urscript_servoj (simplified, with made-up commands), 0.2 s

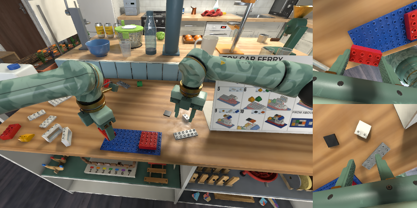R joints 106 42 -90 107 -125 110 -115, 513 -181 73, 0 1 -100, -58 -81 0, 45. L joints 105 32 -88 106 127 -113 60, 499 113 75, 0 1 -100, -78 -62 0, 62. Torso joints 198. Base. Head -11 42. Camera 213 -15 436, 73 -14 -68, -18 -98 0
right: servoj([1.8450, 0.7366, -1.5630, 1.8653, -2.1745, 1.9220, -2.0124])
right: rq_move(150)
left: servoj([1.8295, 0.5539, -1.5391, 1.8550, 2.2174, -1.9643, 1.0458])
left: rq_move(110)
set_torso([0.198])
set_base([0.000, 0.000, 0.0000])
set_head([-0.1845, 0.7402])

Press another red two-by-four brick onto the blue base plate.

right: servoj([1.8424, 0.7346, -1.5643, 1.8612, -2.1750, 1.9201, -2.0134])
left: servoj([1.7786, 0.4745, -1.4783, 1.8292, 2.2214, -2.0365, 0.8249])
left: rq_move(133)
set_torso([0.199])
set_base([0.000, 0.000, -0.0001])
